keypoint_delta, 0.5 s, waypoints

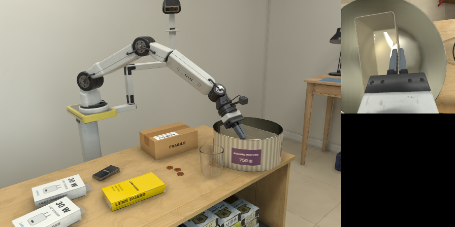R 243 360 891, 41 74 -54, -80 -1 -60, 2. Camera 1339, -1 28 96, 100 5 0

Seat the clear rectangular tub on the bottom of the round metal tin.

R500527500497499497504499503
